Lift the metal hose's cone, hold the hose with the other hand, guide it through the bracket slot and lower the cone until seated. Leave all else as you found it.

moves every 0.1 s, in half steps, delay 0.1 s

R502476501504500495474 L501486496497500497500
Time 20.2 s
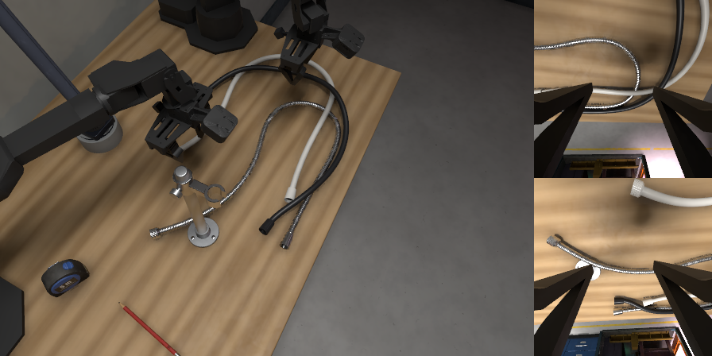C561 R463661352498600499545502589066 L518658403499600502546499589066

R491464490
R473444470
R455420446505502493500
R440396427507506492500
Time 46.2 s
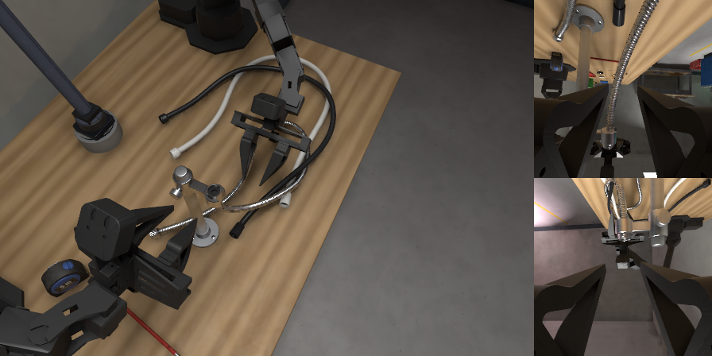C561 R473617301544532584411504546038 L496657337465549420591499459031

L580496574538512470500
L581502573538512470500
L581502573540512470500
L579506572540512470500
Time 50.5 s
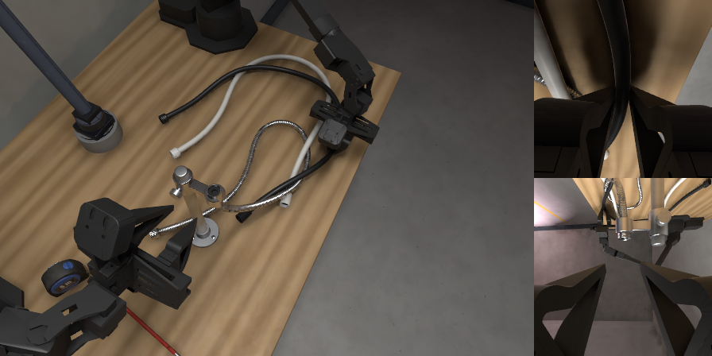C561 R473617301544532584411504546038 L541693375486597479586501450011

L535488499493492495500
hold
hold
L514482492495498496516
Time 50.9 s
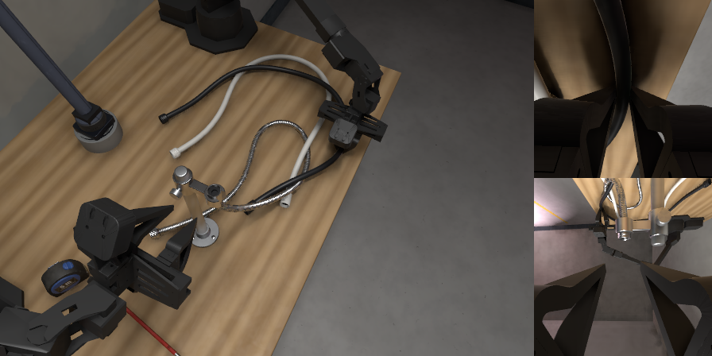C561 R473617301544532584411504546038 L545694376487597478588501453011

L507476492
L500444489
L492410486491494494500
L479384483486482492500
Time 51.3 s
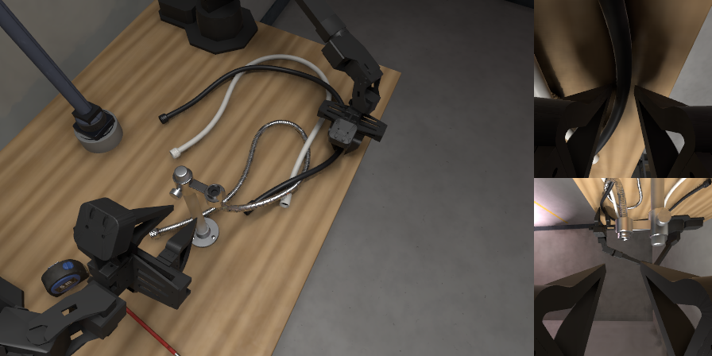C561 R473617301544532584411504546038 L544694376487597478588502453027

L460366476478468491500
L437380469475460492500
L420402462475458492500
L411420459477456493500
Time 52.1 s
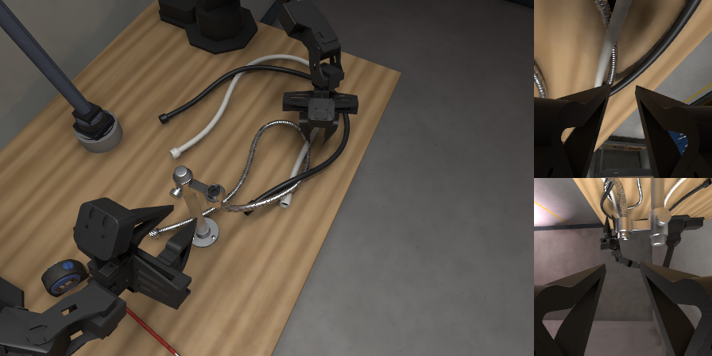C561 R473617301545532584411504546038 L526675369502593462600495493027

L402462453475456492500
L400476448477458493500
L400490442477460493500
L405492435475460492500
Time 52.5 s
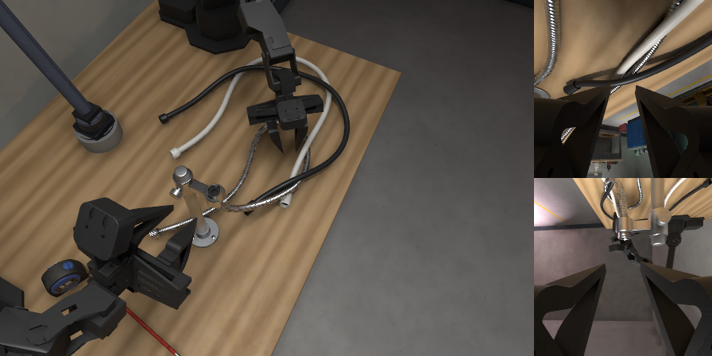C561 R473617301545532584411504546038 L511674362514588455598495521027

L414496430475460492500
L423514433477460493500
R496470500 L436526434480464492500
L451534433481474493500
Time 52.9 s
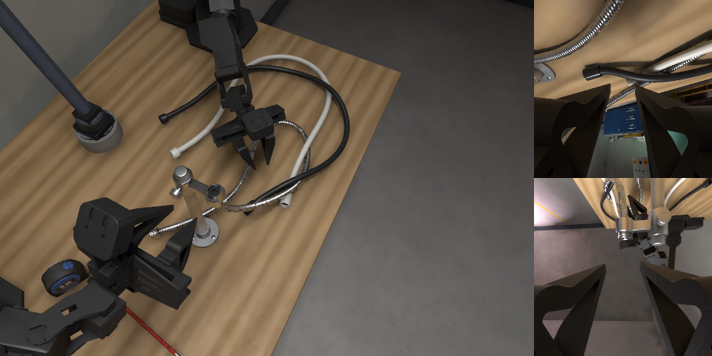C561 R473617301545532584411505546038 L497677353527583452589497546027

L464540439
L480528453
hold
hold
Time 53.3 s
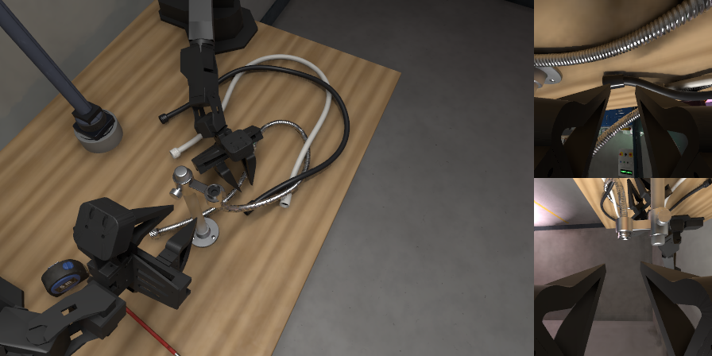C561 R473617301545532584411505546038 L490686346535580451583498556027

hold
L506488479
L516502476494498500500
L527512470493492502500
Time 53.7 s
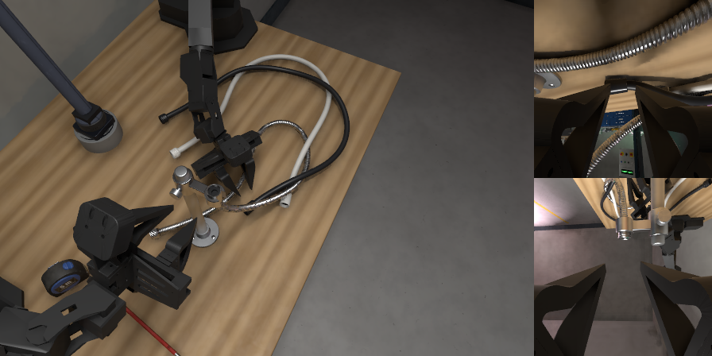C561 R473617301545532583411505546038 L490687345536580451583497556027

L539512466495484502500
L545500457494478504500
L545488451494472504500
L540482447492470503500
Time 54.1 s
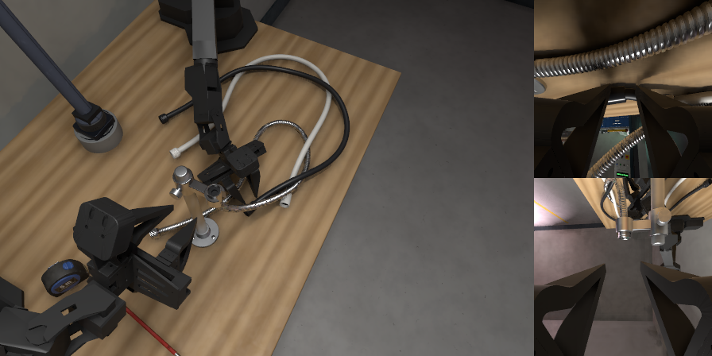C561 R473617301545532583411505546038 L494693342537580453580498560027

L536478446492470503500
L534476447493472502500
L532474452495476502500
L525474465
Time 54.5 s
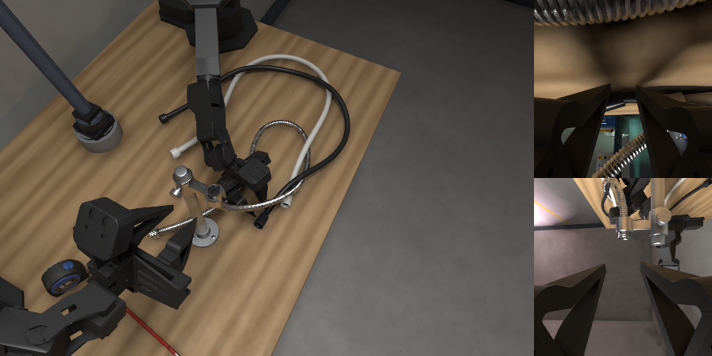C561 R473617301545532583411505546038 L498693335542581459570500572027

L518474475493490502500
hold
hold
hold
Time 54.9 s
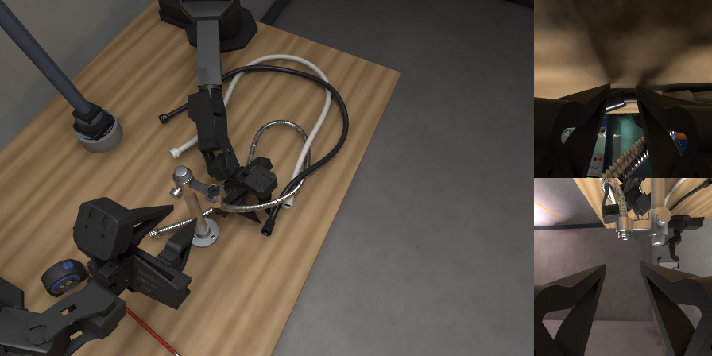C561 R473617301545532583411505546038 L500693332544581462565500576027

L490454505
L472434523494498498500
L458410546
L451388558493502497500
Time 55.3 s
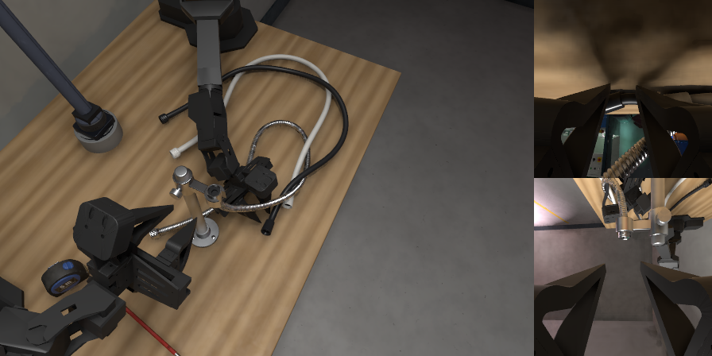C561 R473617301545532583411505546038 L500693334545582463564500577027

L456380562
L467384567
L473392564
L475402559491500501500
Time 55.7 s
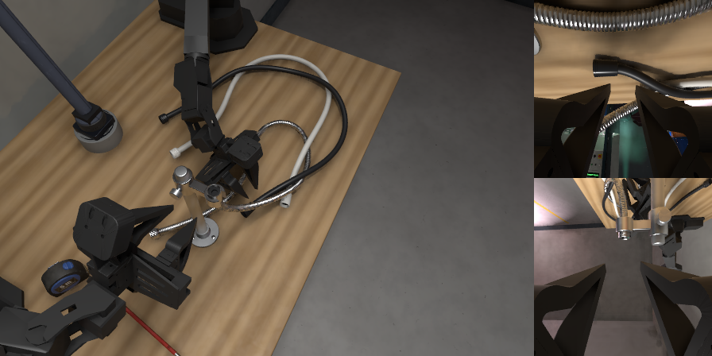C561 R473617301545532583411505546038 L493682344545581463564499576027

L478422539
L486442520
hold
hold
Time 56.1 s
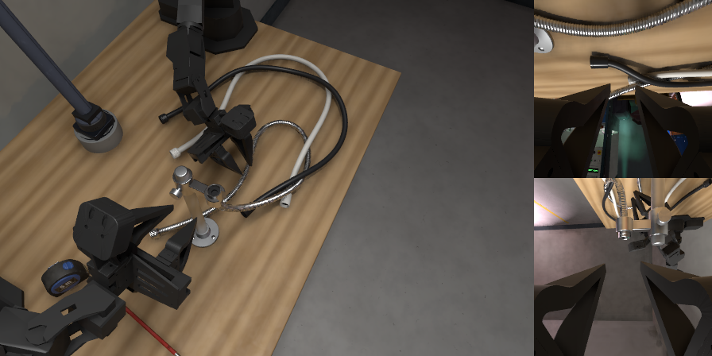C561 R473617301545532583411505546038 L490674352545581463564500576027

L503470497491490507500
L513474494489480517500
L523476492486470525500
L532474489483462528500
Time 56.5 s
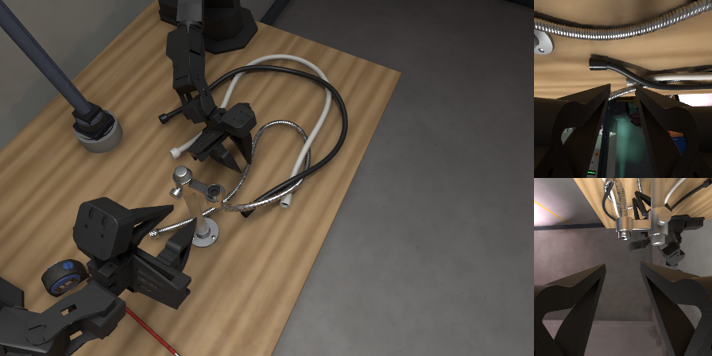C561 R473617301545532583411505546038 L490674353543583464562501579027

L535480488484460530500
L530486488486460531500
L526488489486462531500
L525488491484462530500
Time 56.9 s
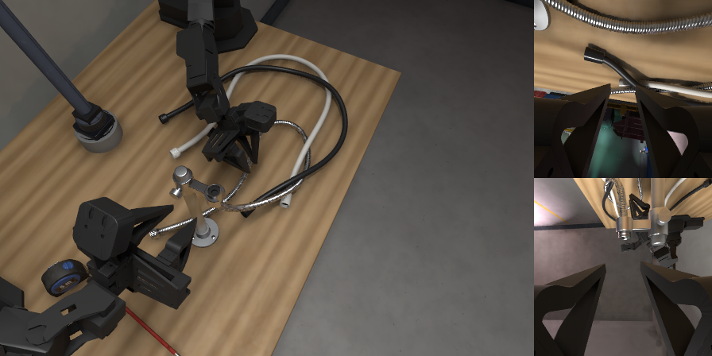C561 R473617301545532583411505546038 L494674353537587468544514589027

L525486491484462530500
L526486489484462530500
L527486487486460531500
L527488487486460531500
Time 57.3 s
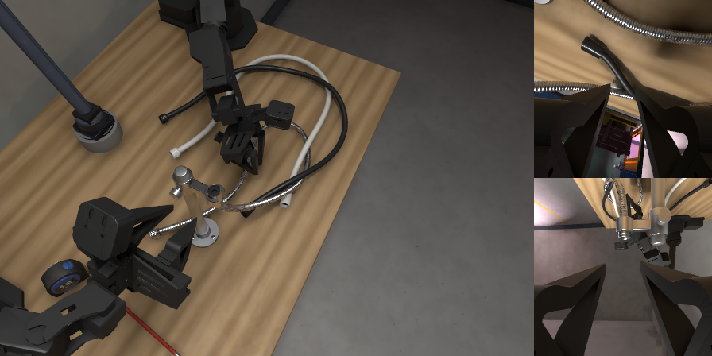C561 R473617301545532583411505546038 L497676353528591470522524594027

L527488485484460530500
L528488483482462529500
L528488483482462529500
L526490482482462529500
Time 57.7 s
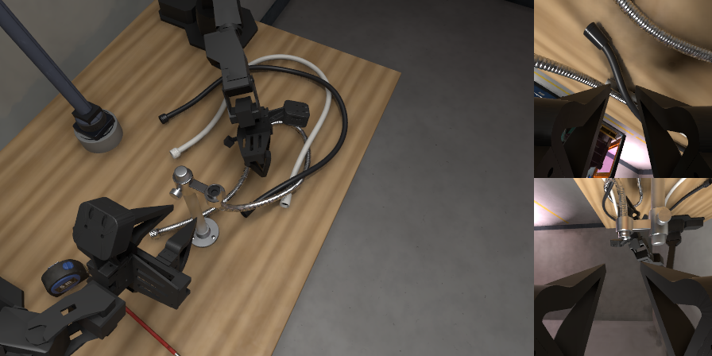C561 R473617301545532583411505546038 L500677352519594471497531595027

L526492484484462530500
L523494485484462530500
L520496486486462531500
L518500488486462529500
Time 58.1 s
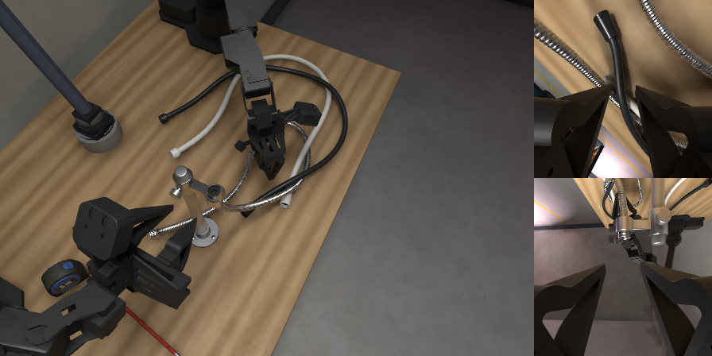C561 R473617301545532583411505546038 L503680352510594468473533590027

L513504488488466525500
L509506488489470522500
L506502490492480516500
hold
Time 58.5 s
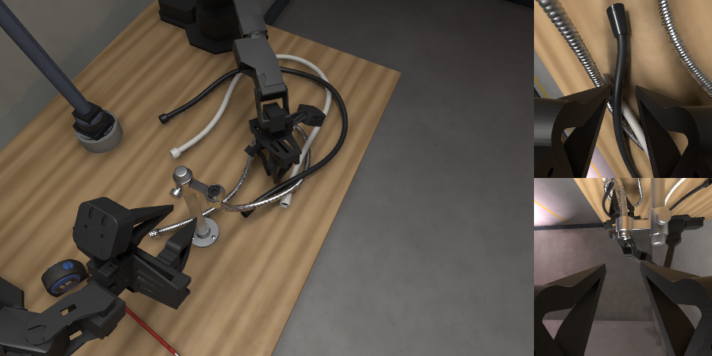C561 R473617301545532583411505546038 L505682351502594465452531582027

hold
hold
L500496483494502500500
L496504471493506497500
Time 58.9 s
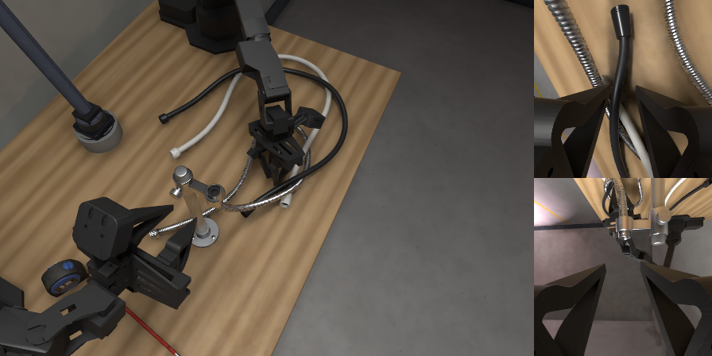C561 R473617301545532583411505546038 L505684351499593465447530580027

L495514464491510496500
R496472500 L493514458491512496500
L493516458
L495514464492506499500
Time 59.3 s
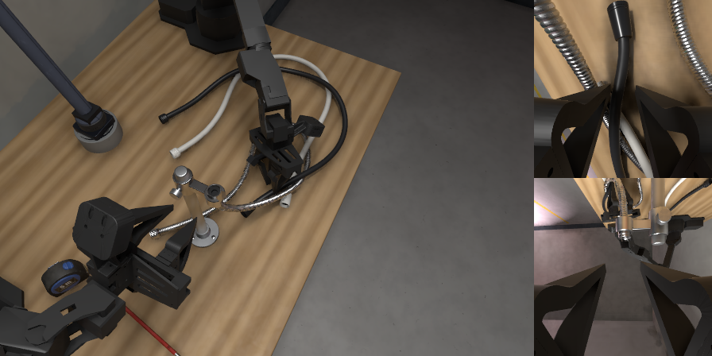C561 R473617301545532583411505546038 L504688348498593464450531581027

L496504471
hold
hold
L498482482494502498473
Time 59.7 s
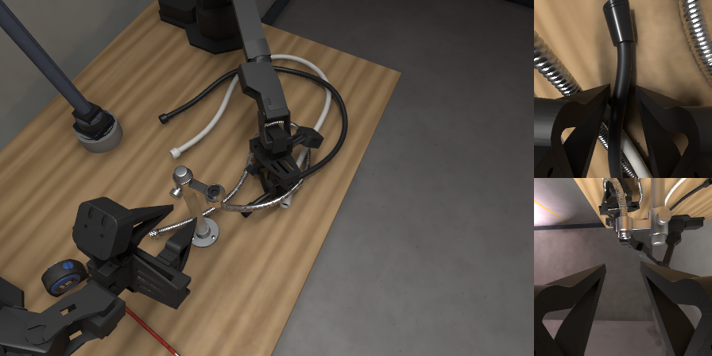C561 R473617301545532583411505546038 L504693346497593463451531582027

hold
hold
hold
hold
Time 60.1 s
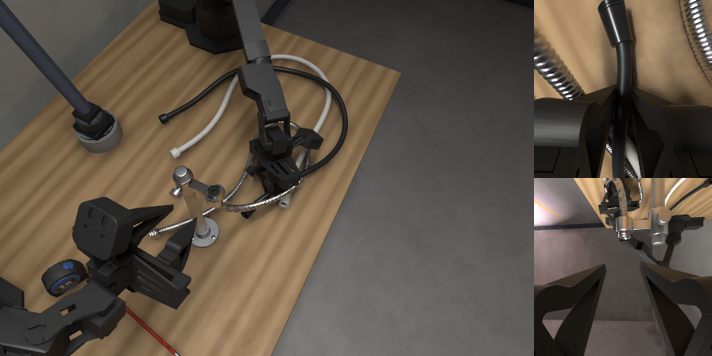C561 R473617301545532583411505546038 L504693345497593463452531582011

hold
L499474487492500499500
L499452491492500503500
L501426498491498507500
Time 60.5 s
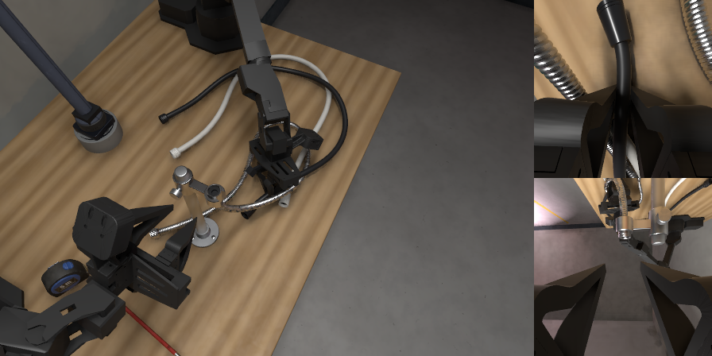C561 R473617301545532583411505546038 L504693345497593463451531582010

L504392500487496512500
L513360494480494514500
L518348492475494514500
L521350489476494512500
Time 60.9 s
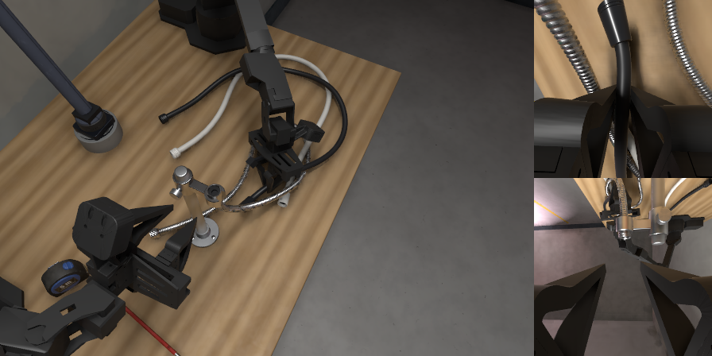C561 R473617301545532583411505546038 L503686347491592462448528581010

L521360489478494513500
L520372488480494512500
L517394489483496506500
hold
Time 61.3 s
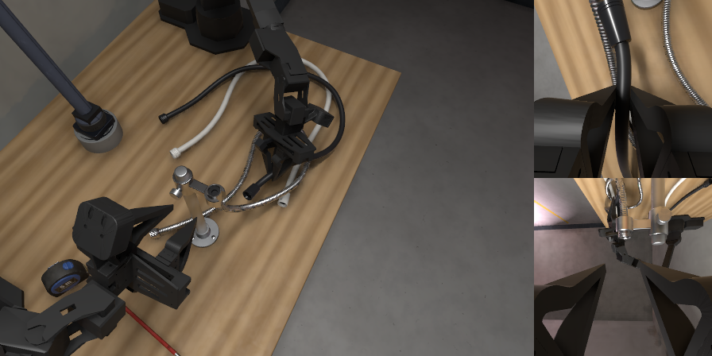C561 R473617301545532583411505546038 L505673347484589457443527577010

hold
hold
hold
L525450480489500496500
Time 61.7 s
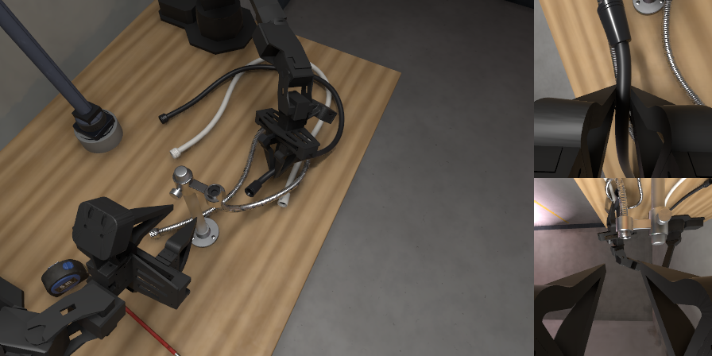C561 R473617301545532583411505546038 L505671347483588456442527577010

L545456468491500494500
L564466458493498497500
L571490455496496499500
L561510455500496500500
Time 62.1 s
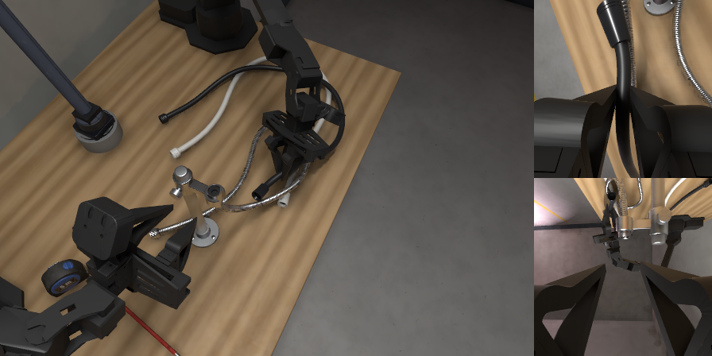C561 R473617301545532583411505546038 L510668343484588455443529577010

L542528458503496503500
L516544463505498504500
L497552469504498506500
L489552474502498505500
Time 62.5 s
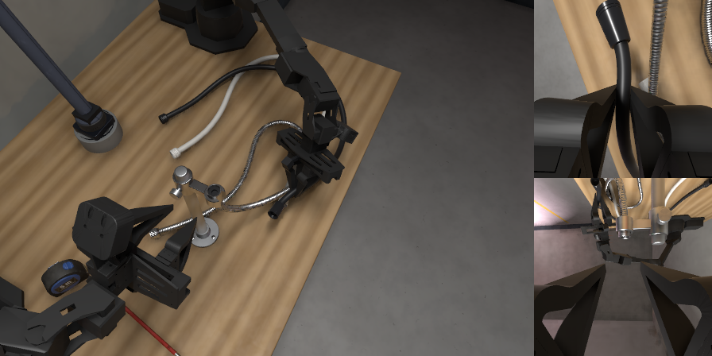C561 R473617301545532583411505546038 L516677338482589459440523577010

L481550477502498505500
L479544483500500504500
L481536488
L487518490
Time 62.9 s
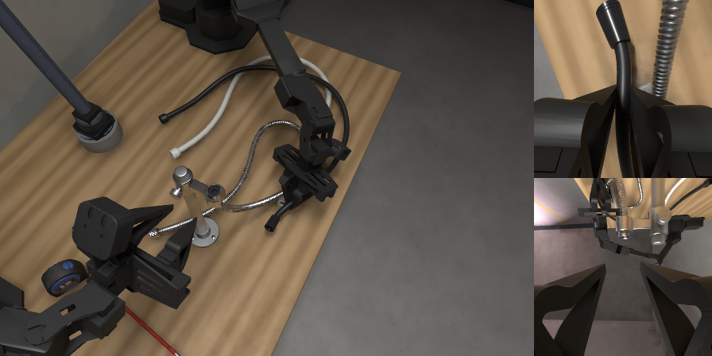C561 R473617301545532583411505546038 L514689336479590463439518577010

hold
hold
L491488494498502499500
L491488494
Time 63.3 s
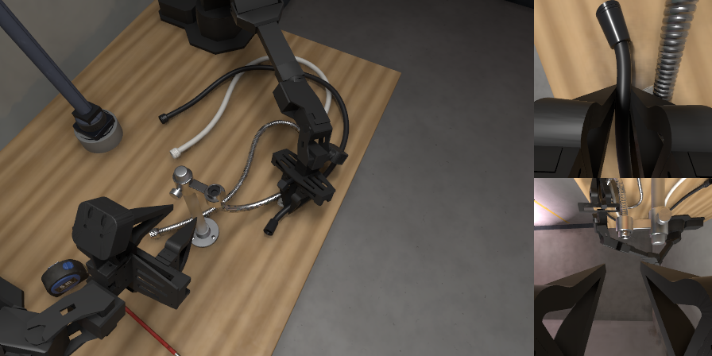C561 R473617301545532583411505546038 L513692336479590462439518577010

hold
L491490494
L491498494
L490508494
